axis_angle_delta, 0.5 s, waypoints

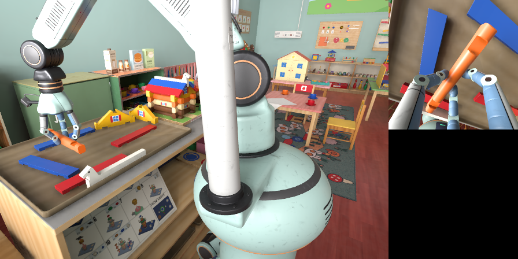R 466 196 896, 1 0 -100, 1 -100 0, 29, tips 0 -18 148, 19 15 148, -22 13 147. Base. Camera -222 487 1197, 51 -76 -40, -83 -56 1

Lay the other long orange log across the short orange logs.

position: -0.1 0.1 19.9; rotation: 0.62 0.78 -0.06 0.4; gripper: 1.4; thumb: 0.0 2.6 -1.5; index: -1.0 -2.0 -0.7; middle: 0.9 -1.9 -0.7
base: 0.0 0.0 0.0
